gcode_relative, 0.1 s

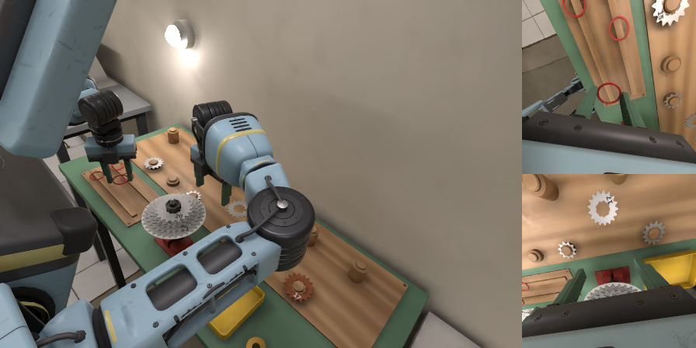R 501 -9 131, -1 0 -100, 4 -100 0, 87. L 368 226 97, 1 -1 -100, 85 -52 1, 41. Base. Camera 139 -455 652, 61 49 -62, 69 -72 10

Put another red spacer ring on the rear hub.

T1 G91 G1 X19.3 Y-1.4 Z-10.4 A-0.1 B0.0 C-3.7 S86.8
T2 G91 G1 X1.8 Y-21.1 Z12.5 A-0.1 B0.1 C-1.3 S28.1
